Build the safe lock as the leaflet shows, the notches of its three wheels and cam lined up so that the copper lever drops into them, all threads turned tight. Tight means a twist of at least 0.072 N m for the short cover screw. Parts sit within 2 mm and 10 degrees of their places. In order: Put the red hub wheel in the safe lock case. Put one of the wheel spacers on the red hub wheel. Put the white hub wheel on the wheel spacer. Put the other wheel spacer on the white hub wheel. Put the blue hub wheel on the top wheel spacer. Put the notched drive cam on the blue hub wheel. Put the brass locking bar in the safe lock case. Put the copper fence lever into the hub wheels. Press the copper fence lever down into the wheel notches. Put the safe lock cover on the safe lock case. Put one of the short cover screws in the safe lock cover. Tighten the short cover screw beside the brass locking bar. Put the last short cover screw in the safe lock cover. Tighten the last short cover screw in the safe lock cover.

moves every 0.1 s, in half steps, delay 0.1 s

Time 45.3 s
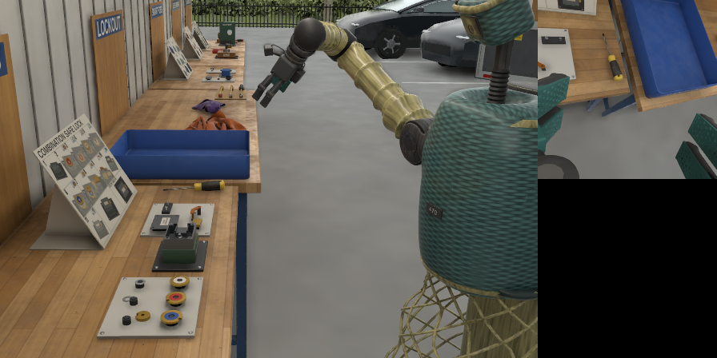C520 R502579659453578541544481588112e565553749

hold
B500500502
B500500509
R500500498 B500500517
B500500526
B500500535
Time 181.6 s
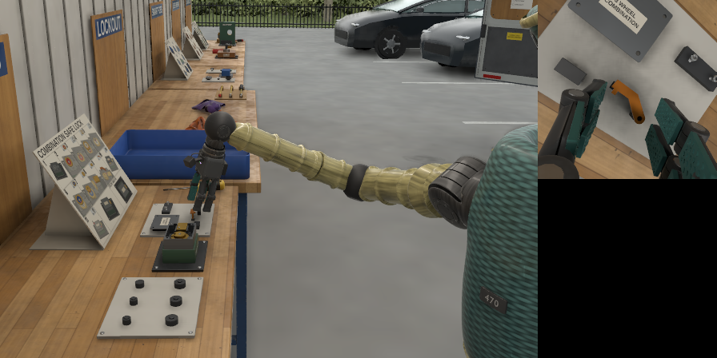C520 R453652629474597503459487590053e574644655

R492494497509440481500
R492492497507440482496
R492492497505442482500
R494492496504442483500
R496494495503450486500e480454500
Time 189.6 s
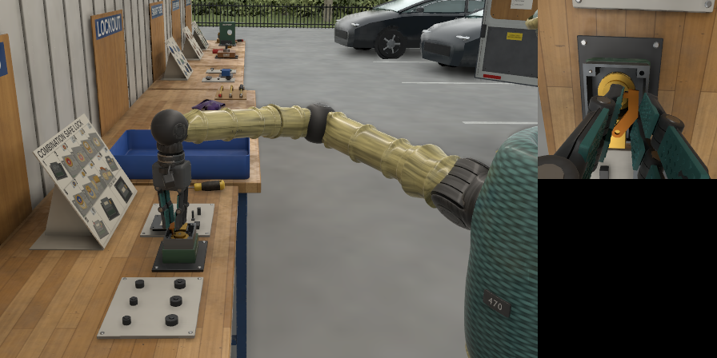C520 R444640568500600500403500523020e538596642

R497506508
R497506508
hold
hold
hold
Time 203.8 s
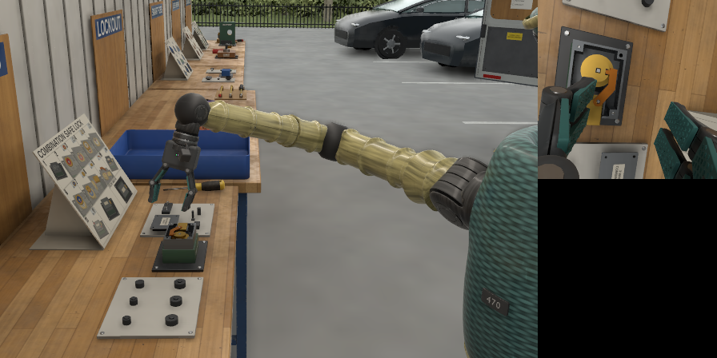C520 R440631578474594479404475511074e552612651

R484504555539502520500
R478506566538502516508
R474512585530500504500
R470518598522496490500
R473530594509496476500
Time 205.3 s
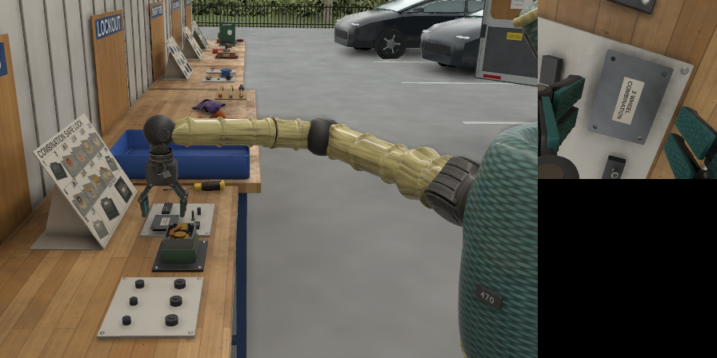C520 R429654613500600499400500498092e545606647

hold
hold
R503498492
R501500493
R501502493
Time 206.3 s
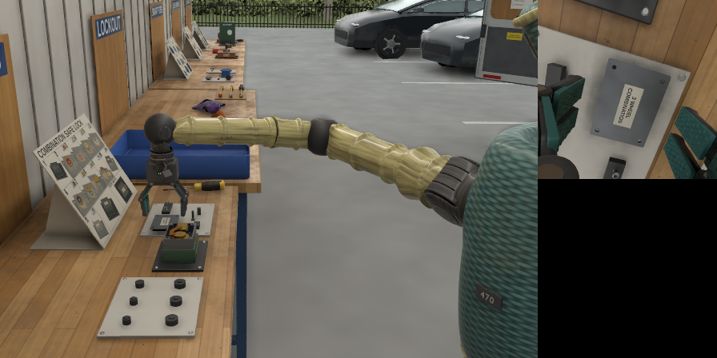C520 R430652611500600500400500498092e545606647

R500526500500500500488
R500528500
R500522500
R500516500
R500510500
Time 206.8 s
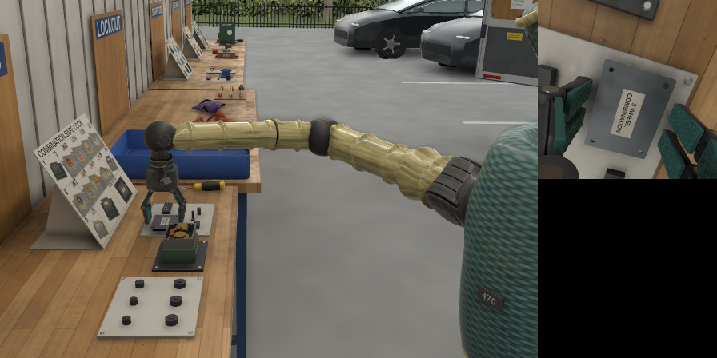C520 R430658611500600500400500498080e545606647

R502506499
hold
R501502497500500500485
hold
hold
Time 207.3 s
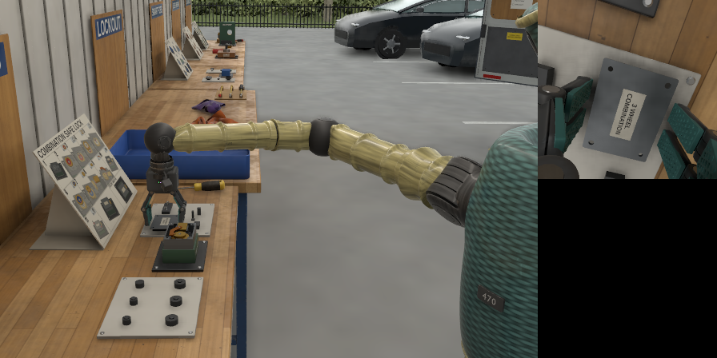C520 R430659612500600500400500498074e545607647

hold
hold
R503500497500500500492
hold
hold
hold
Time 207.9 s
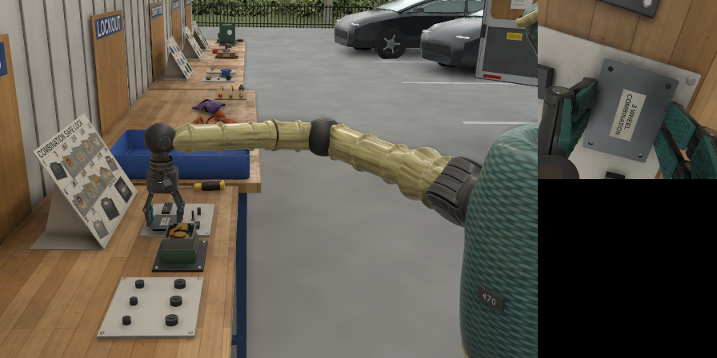C520 R430659612500600500400500498070e545607647

hold
hold
R501502502
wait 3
R501494497
R501480497
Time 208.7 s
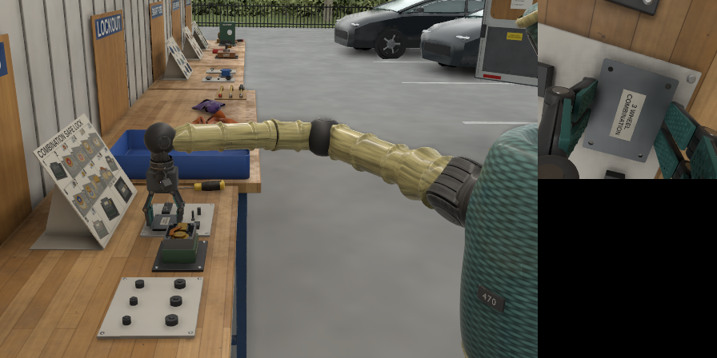C520 R430659612500600500400500498070e545607647

R501458497
R503440497
R506424489
R512418477
R526432450
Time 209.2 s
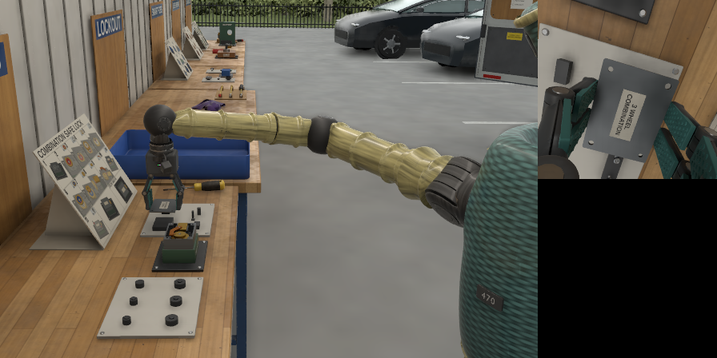C520 R430647612500600500400500498070e545605647

R541454423
R550478409
R552492403
R550500409
R545502417
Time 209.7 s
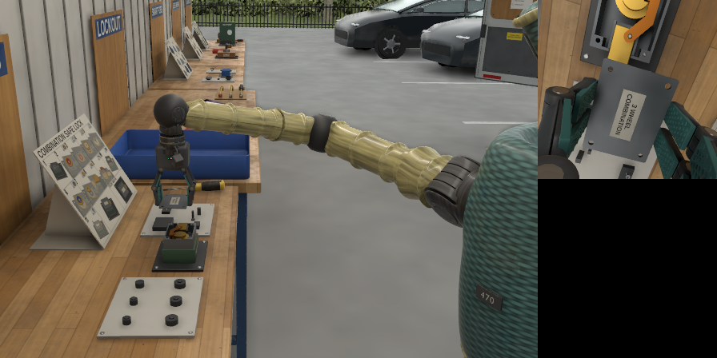C520 R442636591499600501400499498070e545603646

R539504429
R531506441
R524510455
R518516466
R511522480
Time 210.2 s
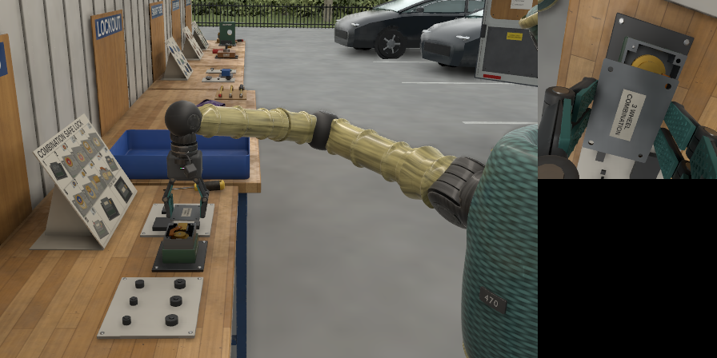C520 R451636574500600501400500498070e544602646

R507526491
R503524501
R499520507
R496514511
R498508505
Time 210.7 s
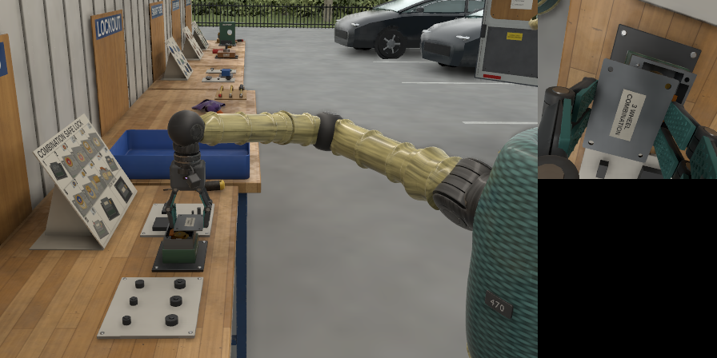C520 R453642572500600500400500498070e545604646

R501500497
hold
hold
hold
hold
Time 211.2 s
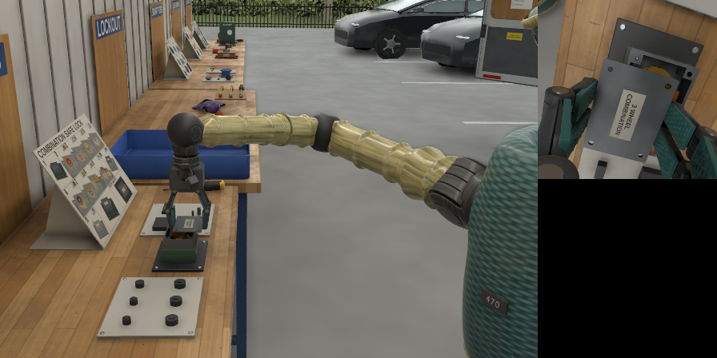C520 R452643573500600500400500498070e545604646

R503496492
R505496491
R504496494
R501498497
hold
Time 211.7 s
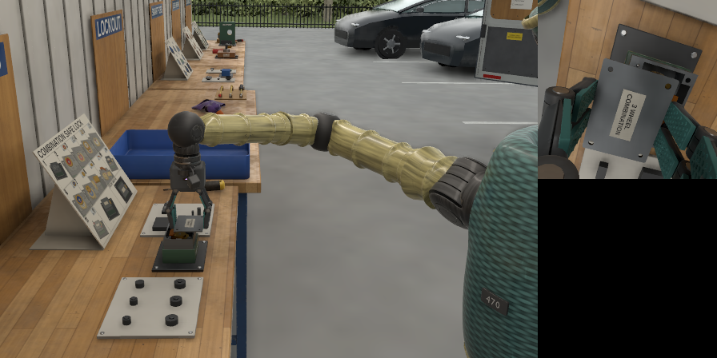C520 R453642571500600500400500498070e544603646

hold
R498502501
R496502502
R492502501
R489504500
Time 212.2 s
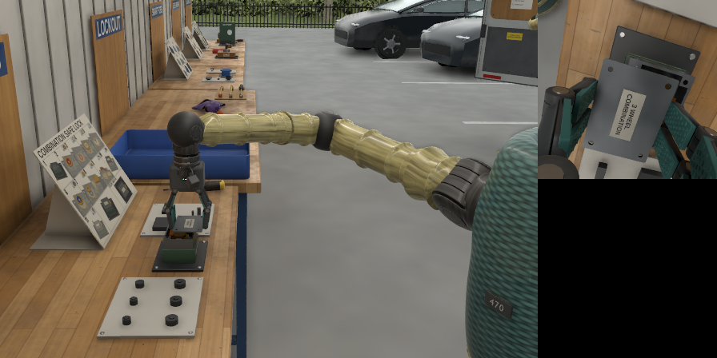C520 R452642571500600500400500498070e544604646

R488504497
R488502492
R490500491
R492500491
R493500490
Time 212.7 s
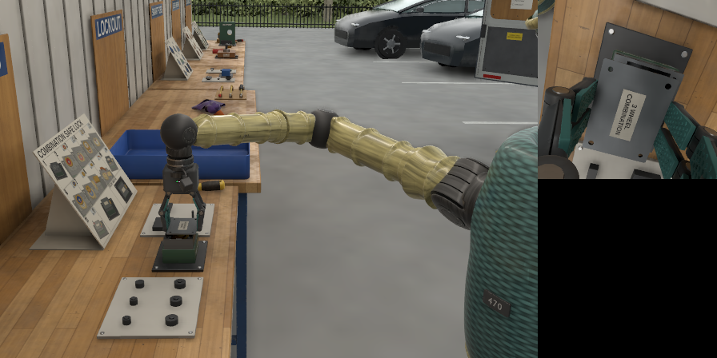C520 R449643570500600500400500498070e542601644

R494500492
R498500494
R498500496e498510501
hold
R500502500500498500500
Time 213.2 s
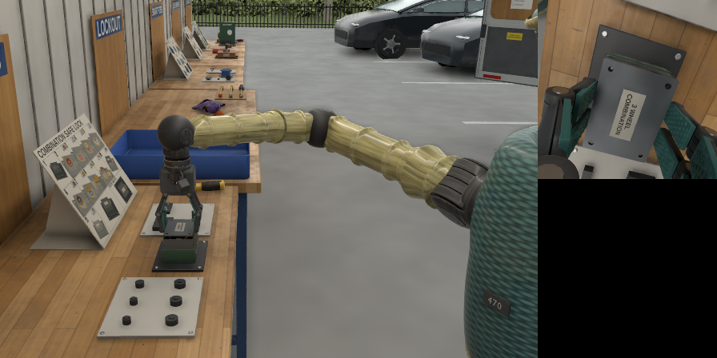C520 R447644569500600500400500498070e540600643

hold
hold
hold
R500500500
hold
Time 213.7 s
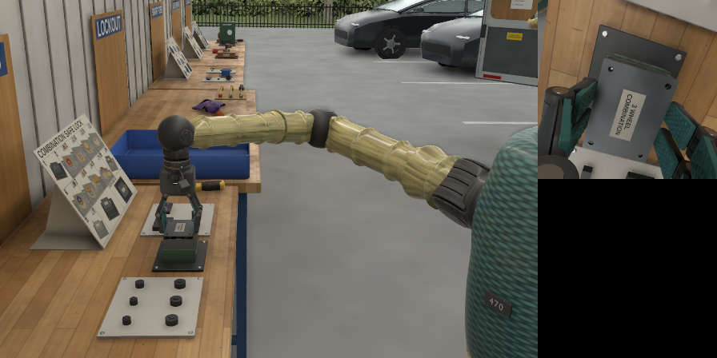C520 R447644569500600500400500497070e540601643

R499500503
R498502505
R500502504
hold
hold
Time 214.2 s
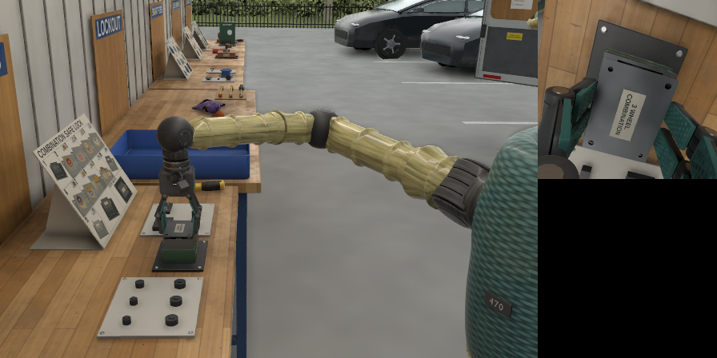C520 R447645570500600500400500497070e541601644

R501496497
hold
hold
hold
R502496495
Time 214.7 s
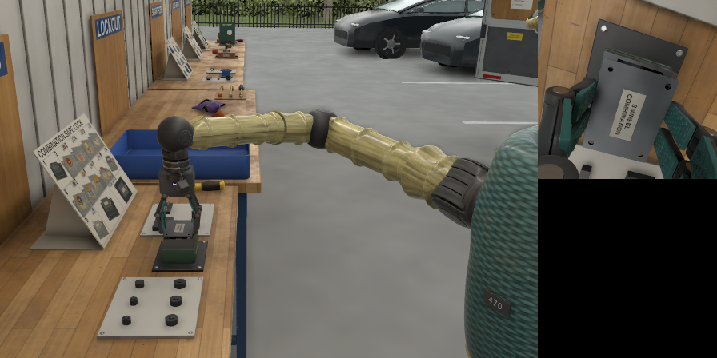C520 R447645570500600500400500497070e541601644

R502494495
hold
R503498497
R502498495
hold
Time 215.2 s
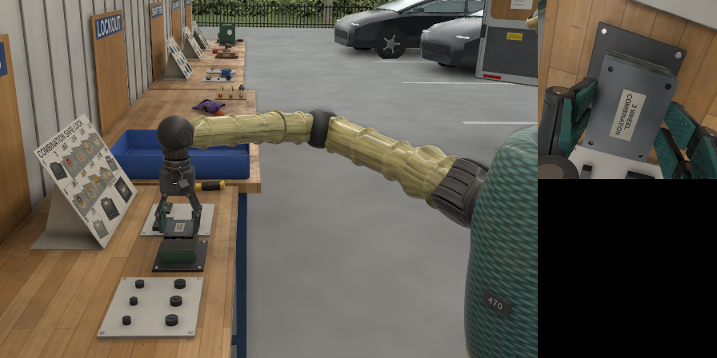C520 R447644569500600500400500497070e540601643

R501498497
hold
R502500499
hold
hold
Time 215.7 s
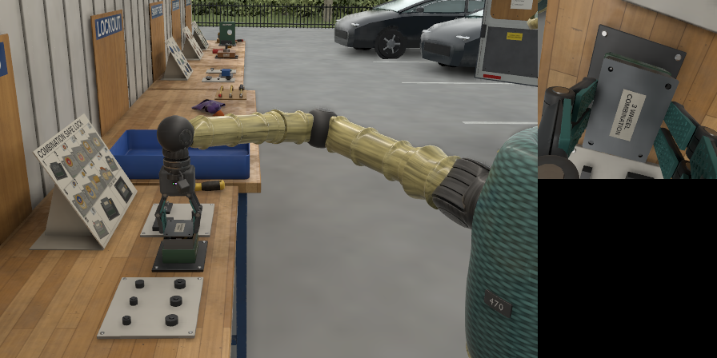C520 R447644569500600500400500497070e540601643

hold
hold
hold
hold
hold
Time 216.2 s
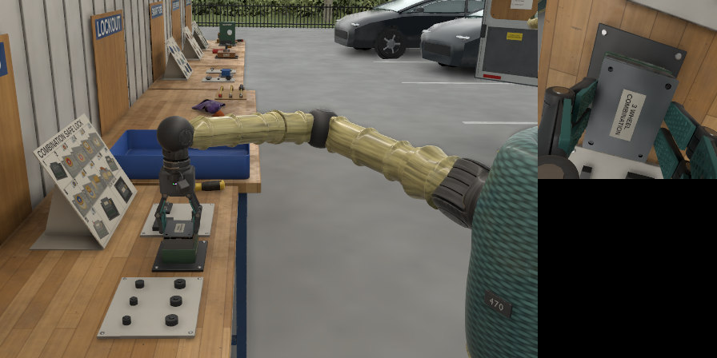C520 R447644569500600500400500497070e540601643

hold
hold
R503496497
R502494495
R502494495
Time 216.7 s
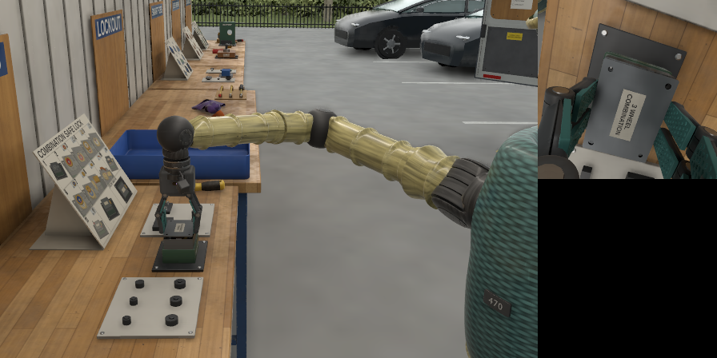C520 R447644569500600500400500497070e540601643

hold
hold
hold
R502500499
hold
hold
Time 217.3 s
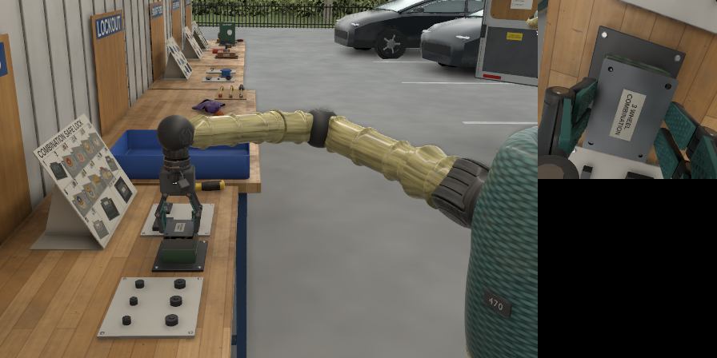C520 R447644568500600500400500497070e540600643

R501502502
hold
R500502500
hold
R502502499
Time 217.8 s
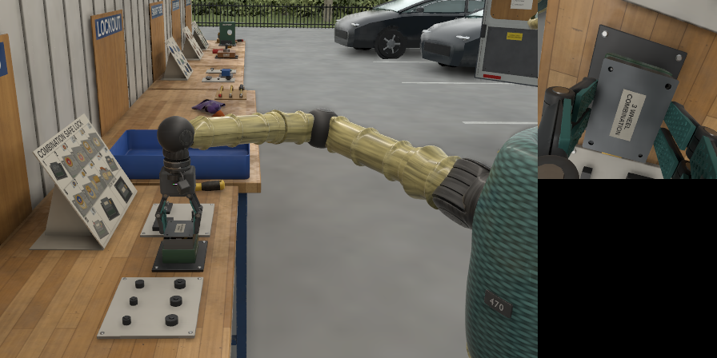C520 R447644569500600500400500497070e540601643

hold
hold
R501498497
R501500497
hold
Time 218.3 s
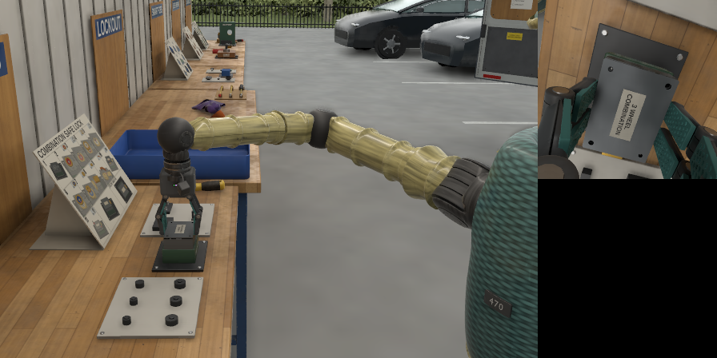C520 R447645569500600500400500497070e541601644

R501500497
hold
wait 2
R501500497500500500510
R501500497500500500505
R502498499
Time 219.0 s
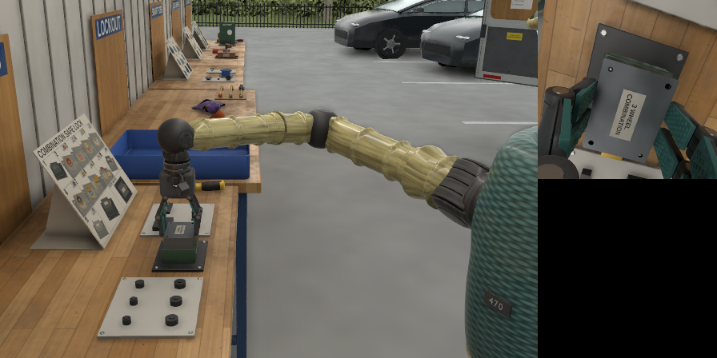C520 R447645569500600500400500497071e540601643

R502498499
hold
hold
hold
hold
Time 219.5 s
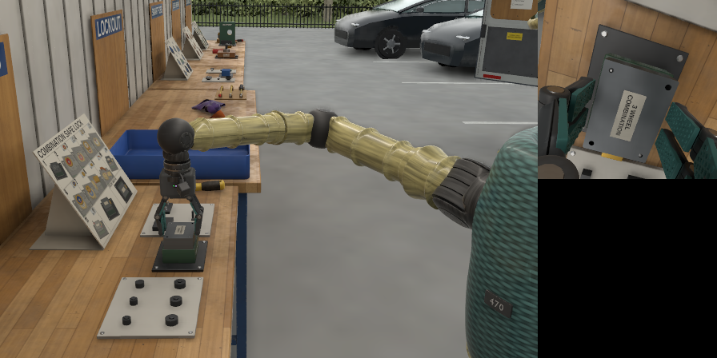C520 R447645569500600500400500497075e540601643

R500500500
R501500502
hold
hold
hold
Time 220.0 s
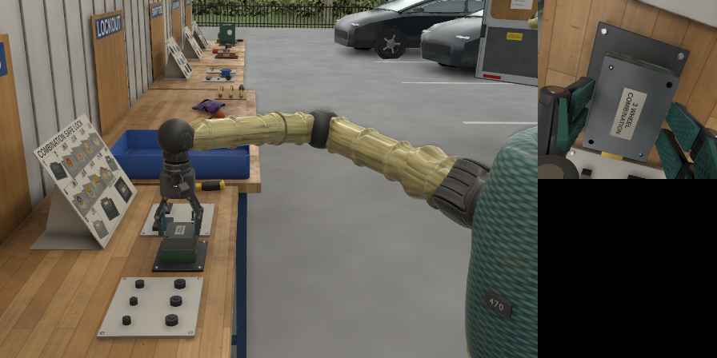C520 R447646569500600500400500497075e541601644

R501484497
R501466497502500504495
R504452498504496514500
R508448499507490525493
R510448498507486532500
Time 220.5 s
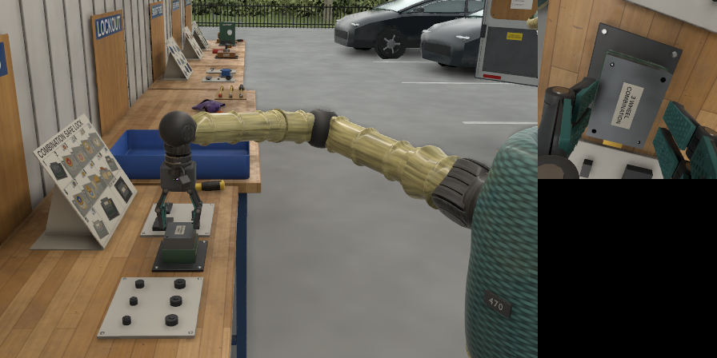C520 R447640569496600501400496496070e541601644

R510454498510486533496
R508464499510488528500
R506470498507492521500
R504482498503494512500
R502494499502498506500
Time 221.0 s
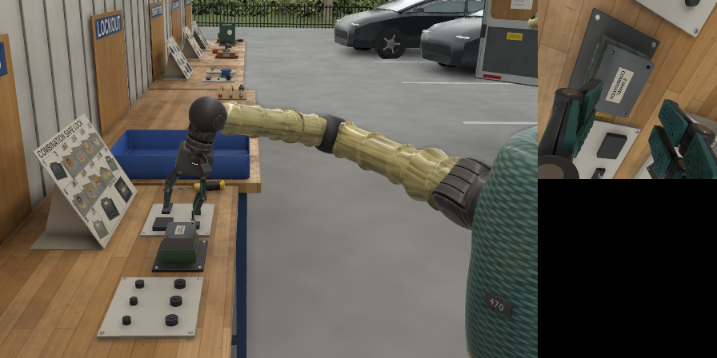C520 R449628569469595507406470483061e548607648

hold
hold
hold
hold
hold
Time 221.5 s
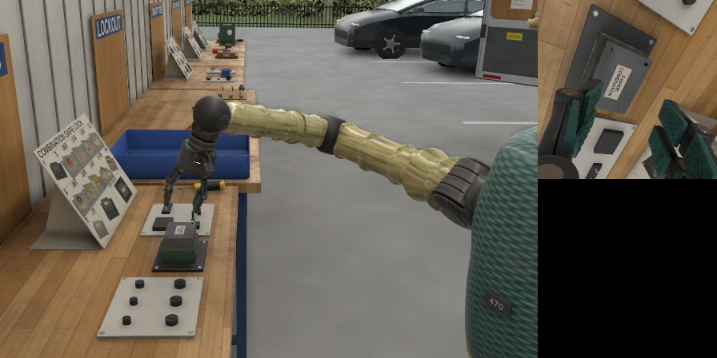C520 R449628569466594507407468482061e548607649

hold
hold
hold
R501500497
R501498497
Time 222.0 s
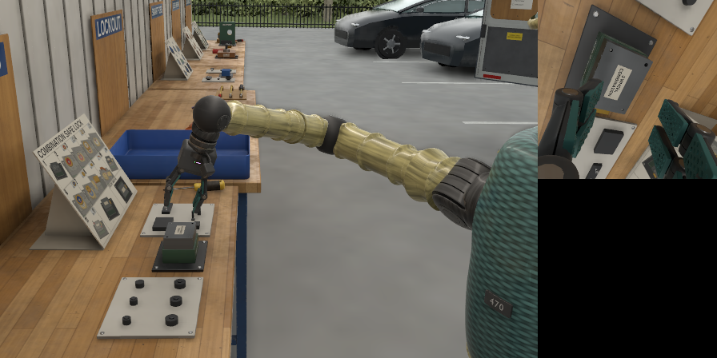C520 R449628569466594507407468482061e549607649

hold
B500500499
B500500490
B500500474
R503498503 B500500458
R504498505 B500500445
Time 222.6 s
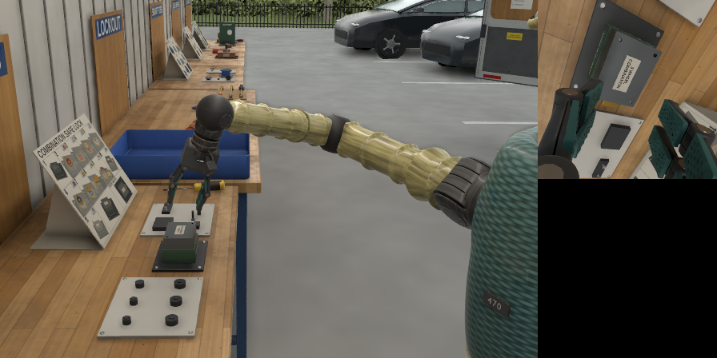C520 R452628576467594509406468486061e554607652

B500500439
B500500440
B500500447
B500500459
B500500476
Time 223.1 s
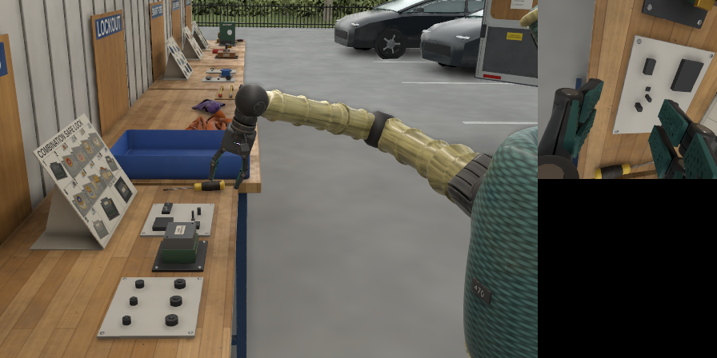C520 R475628617469594515405468506061e591608669

R498498491
R497498487
hold
hold
hold
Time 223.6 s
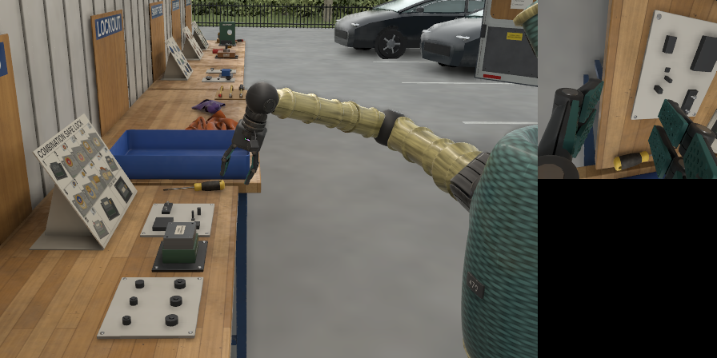C520 R480628624470594516406468510061e597606671

hold
R500500500
hold
hold
hold
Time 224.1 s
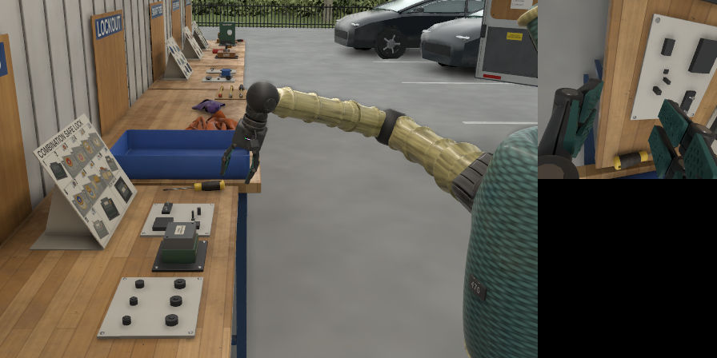C520 R480627623470594517406468510061e597606671

R470506514496510498496
R441508521489520496489
R417508523488528495500
R407508526486532493493
R401506528486534493500
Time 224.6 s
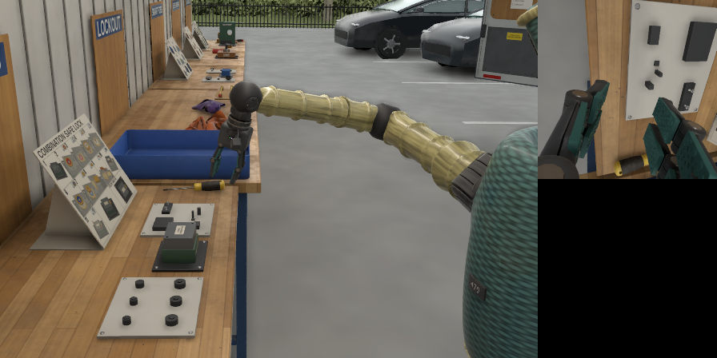C520 R469629628475596514407472524050e590600669

R398508531488536495494
R400510530488536495500
R402514530488536492495
R410528526489536491500
R423546523489534491500
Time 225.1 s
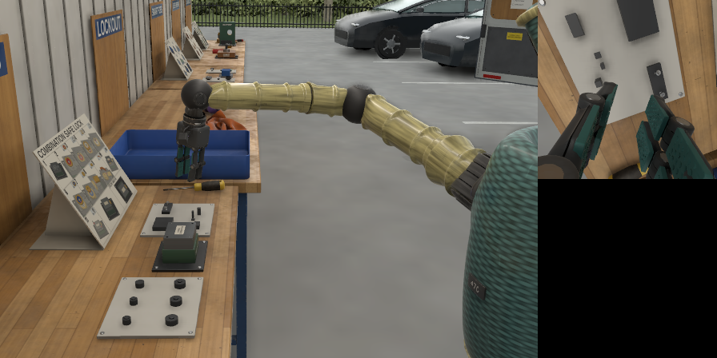C520 R442633637487599507419485557032e566585658

R449562517492526491500
R472572510492520491500
R490568503494514492500
R498552504498508494500
R501530502
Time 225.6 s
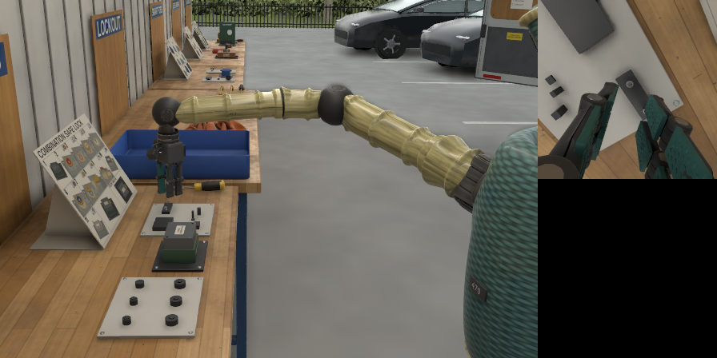C520 R429649640499600500433499575032e550586648

R502510496500500500500
hold
hold
hold
R500496494
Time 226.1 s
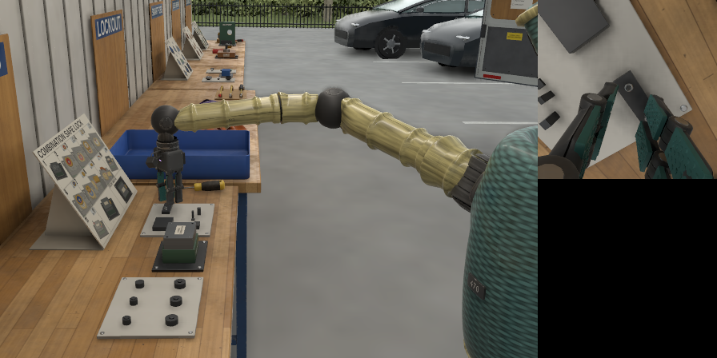C520 R429653641500600500434500575032e549587647

hold
hold
R500508494500500500490
R498518491500500500486
R496520493
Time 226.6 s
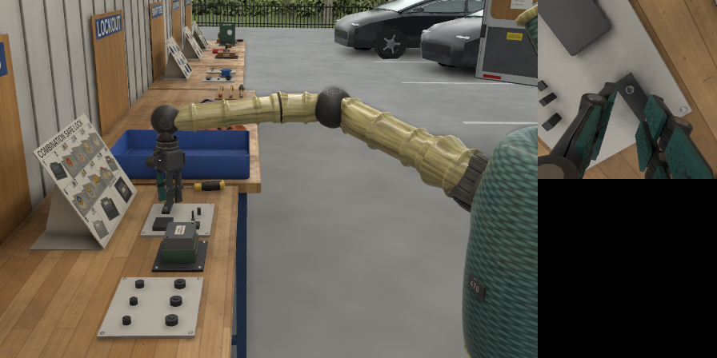C520 R429653640500600500434500575027e549587647

R497516497
R500510500
R501508502
hold
hold
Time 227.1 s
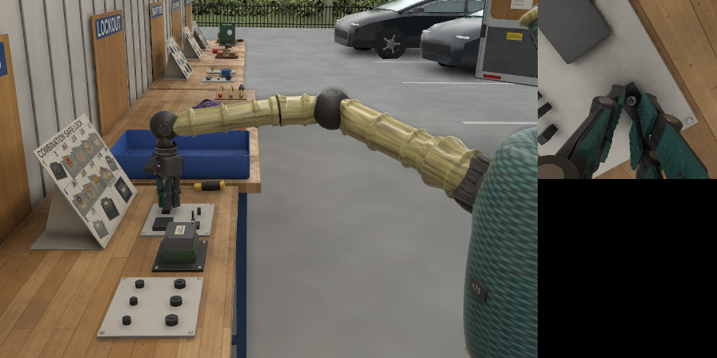C520 R428657639500600500434500575018e548588647

hold
R500496497500500500483
hold
R502498496
hold
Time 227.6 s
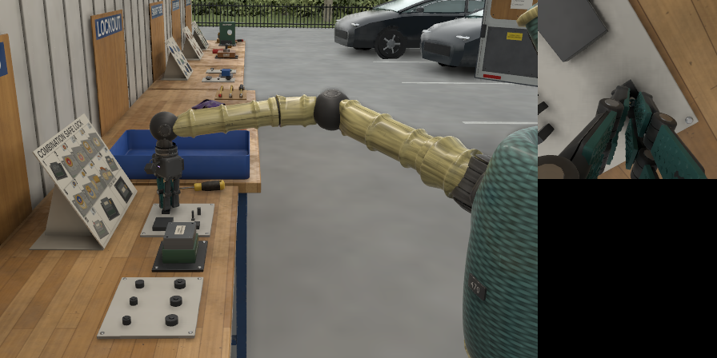C520 R428658640500600500434500575008e548588647

hold
hold
R500472497
R500446497
R505424493500498500500
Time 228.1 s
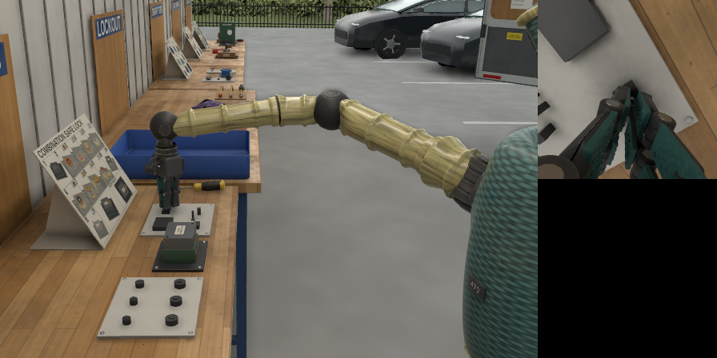C520 R428656640500600500434500575008e548588647

R508416485500494500500
R518424459500482500500e513472502
R527442430502468499500
R538466408502458499500
R543486399499452498500
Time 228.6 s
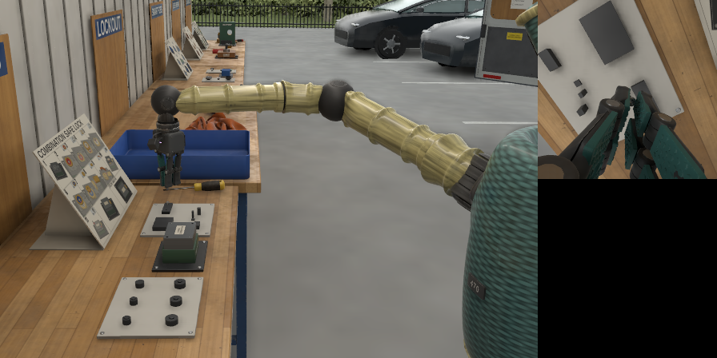C520 R432636631499600500424499566008e552581648

R544494397499450498500
R544496397499448498500
R544498400499450498500
R543500401497450497500
R541502403497448497500e495492494
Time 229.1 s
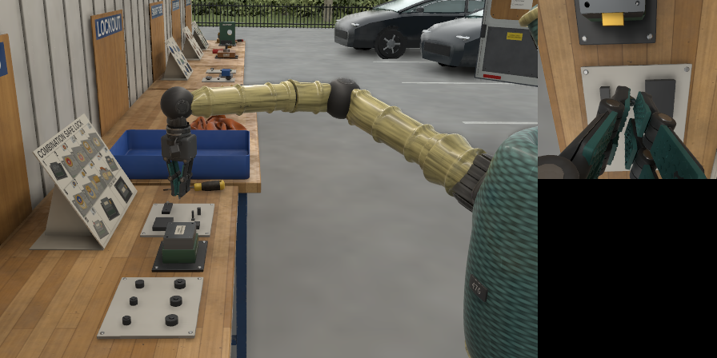C520 R444633603499600501403499525008e555580650

R539508407499450498500e494488492
R529520431499458498500e498486494
R516530463497470500500e499488496
R507526486497484500500e502494499
R503514497499494498500
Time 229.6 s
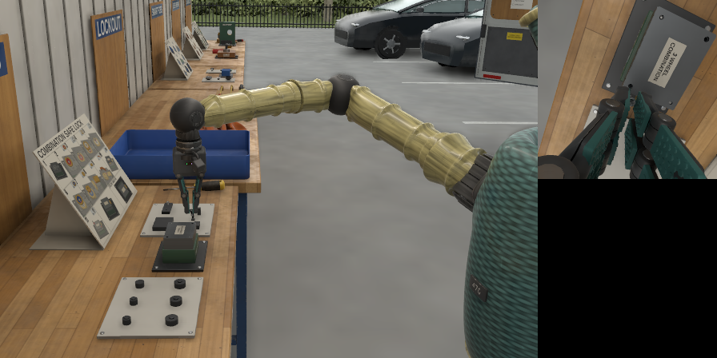C520 R452637583499600500401499484008e554577648

R500502497500498500500
hold
hold
hold
hold
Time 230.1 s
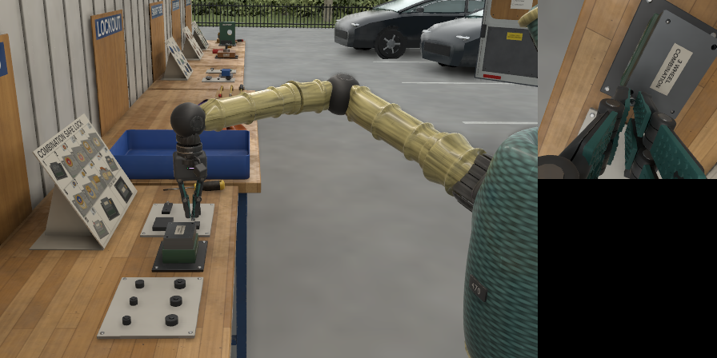C520 R452639583500600500402500481008e554577648

hold
R502500499
R502504499
R502508496
R502510496
R502510499
R500510500
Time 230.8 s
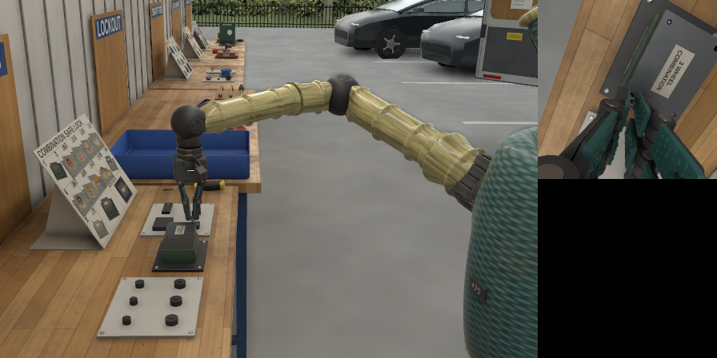C520 R453641583500600500402500481008e554578648

R500498500
hold
hold
hold
hold
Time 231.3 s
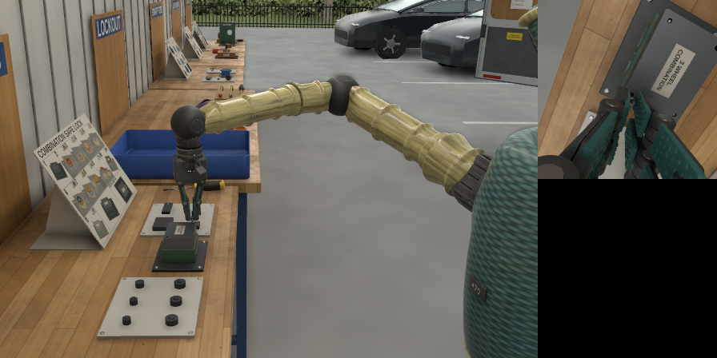C520 R453641583500600500402500481008e554578648

hold
R501498502
R501496502
hold
hold
hold
